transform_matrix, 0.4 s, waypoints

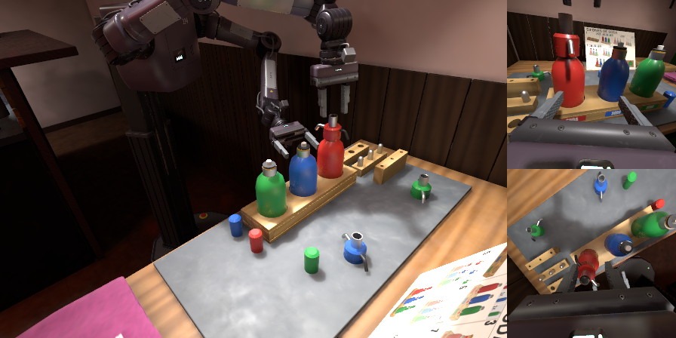R 665 -140 284, 7 -10 -99, -83 -56 0, 50. L 565 -86 125, 68 -70 -21, -72 -70 0, 104. Base. Camera 745 -907 585, -34 78 -53, 93 35 -8
right matrix: 0.553 -0.830 0.073 0.665 -0.824 -0.557 -0.103 -0.140 0.126 -0.003 -0.992 0.284; gripper: 0.050
left matrix: 0.145 -0.717 0.682 0.565 -0.150 -0.697 -0.701 -0.086 0.978 0.000 -0.209 0.125; gripper: 0.104
base: 0.000 0.000 0.000

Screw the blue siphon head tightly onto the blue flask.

right matrix: 0.737 -0.648 0.193 0.671 -0.630 -0.762 -0.154 -0.211 0.246 -0.008 -0.969 0.256
left matrix: 0.148 -0.696 0.702 0.549 -0.146 -0.718 -0.681 -0.158 0.978 -0.002 -0.208 0.121
